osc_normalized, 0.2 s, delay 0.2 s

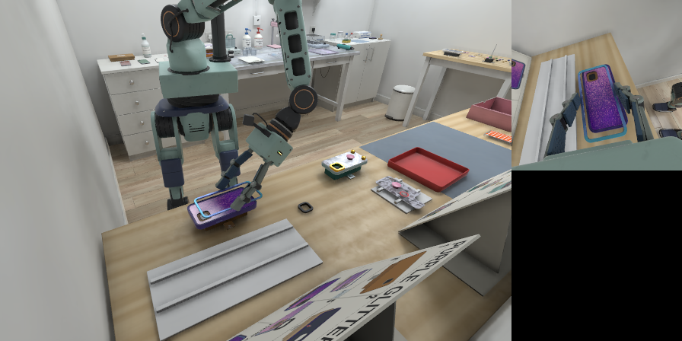R 547 29 82, 16 -69 -70, -98 -22 0, 78. Camera 1052 -67 498, -79 25 -57, 30 95 1

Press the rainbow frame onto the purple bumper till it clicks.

[-0.006, -0.020, -0.037, 0.000, 0.000, 0.000, 0.00]
